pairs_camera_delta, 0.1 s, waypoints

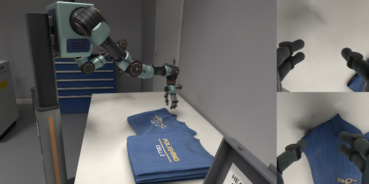R 213 88 1339, 0 95 32, 40 29 -87, 50, tips 0 -34 145, 12 33 146, -12 33 147. L -83 -140 1566, 19 95 25, 85 -3 -53, 60, tips 0 39 146, 12 -38 147, -12 -38 146. Base. Camera 559, 2 -95 -31

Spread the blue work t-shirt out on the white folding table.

R: position x=-1 y=+34 z=+11 rotation rx=+0.1 ry=+0.0 rz=-0.1 grip=-1 thumb thumb_x=+0 thumb_y=+0 thumb_z=+0 index index_x=+0 index_y=-1 index_z=+0 middle middle_x=+0 middle_y=+0 middle_z=+0 | L: position x=-1 y=+34 z=+11 grip=-1 thumb thumb_x=+0 thumb_y=+0 thumb_z=+0 index index_x=+0 index_y=+0 index_z=+0 middle middle_x=+0 middle_y=-1 middle_z=+0 | base forward=+0 left=+0 turn_left=+0.0
